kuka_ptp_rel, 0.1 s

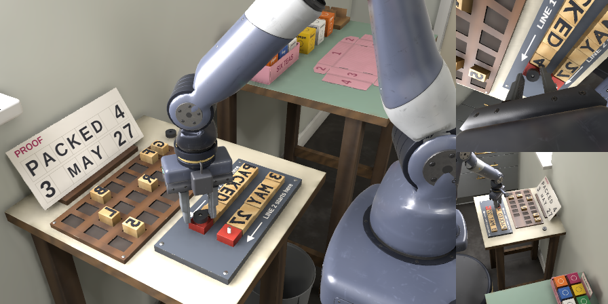R joints -24 32 107 0 42 68, 398 149 47, 1 0 -100, -69 -73 0, 36. Torso joints 459. Base. Camera 37 655 607, 42 -71 -57, -86 -50 -1

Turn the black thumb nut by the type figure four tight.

GRIP(35.5)
